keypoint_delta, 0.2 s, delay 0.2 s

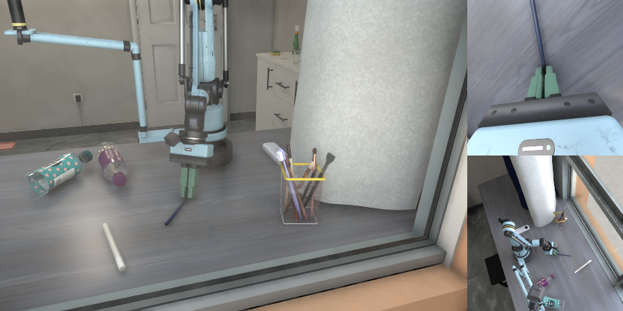R -110 444 783, -9 94 -32, -96 0 28, 8. Camera 460, 0 40 92, 100 0 0

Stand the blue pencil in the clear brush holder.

R501485499492500503506500499
